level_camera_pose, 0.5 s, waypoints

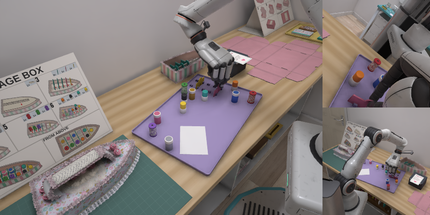R 214 519 774, 8 99 -7, 73 -10 -67, 0, tips 21 57 176, 23 76 178, 9 62 96, -14 57 86, -30 57 77. Base. Camera 570, -3 64 77, 100 5 0
R554630443508599493573490433000t500500500i500500500m500500500r500500500l500500500 B500500500

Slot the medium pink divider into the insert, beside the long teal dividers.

R551620451508599495584490447000t501512496i502488496m500501494r499502495l499502495
